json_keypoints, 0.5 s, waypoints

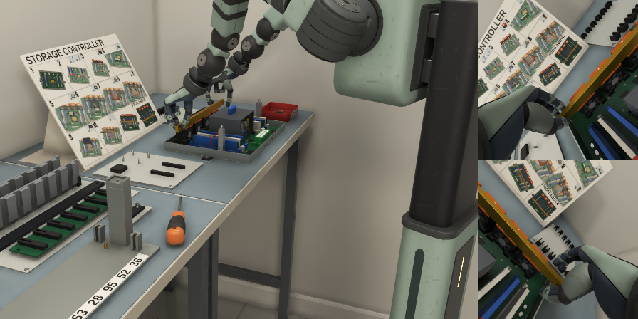R 652 -119 60, 1 1 -100, 94 34 1, 44, tips 12 11 104, 20 68 105, 5 68 105, -8 34 55. L 560 132 60, -1 0 -100, -94 -34 1, 3, tips 11 -30 104, 20 -46 105, 3 -45 105, -8 -36 47. Base. Camera -434 1052 481, 61 -71 -36, -75 -66 2
{"right": {"points": [651.0, -119.7, 180.0, 621.7, -129.9, 59.7, 681.9, -108.0, 60.3], "thumb": [12.4, 11.0, 104.2], "index": [19.5, 67.6, 105.4], "middle": [4.8, 67.6, 105.0], "ring": [-8.1, 33.8, 55.3]}, "left": {"points": [561.0, 132.3, 180.4, 549.0, 127.7, 60.6, 570.4, 135.6, 60.3], "thumb": [11.3, -30.3, 104.3], "index": [19.8, -46.5, 105.1], "middle": [3.1, -44.8, 104.7], "ring": [-8.2, -35.7, 47.0]}, "base": [0.0, 0.0, 0.000]}

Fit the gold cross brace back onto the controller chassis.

{"right": {"points": [653.4, -120.1, 178.8, 624.2, -130.2, 58.5, 684.1, -108.4, 59.0], "thumb": [12.4, 11.3, 104.3], "index": [19.5, 68.1, 105.2], "middle": [4.7, 67.8, 104.9], "ring": [-8.1, 34.1, 54.6]}, "left": {"points": [580.6, 139.5, 179.4, 553.0, 129.3, 62.6, 571.6, 136.1, 59.3], "thumb": [13.5, -50.4, 96.3], "index": [18.2, -36.5, 101.1], "middle": [4.1, -34.6, 99.5]}, "base": [-0.1, -0.1, 0.000]}
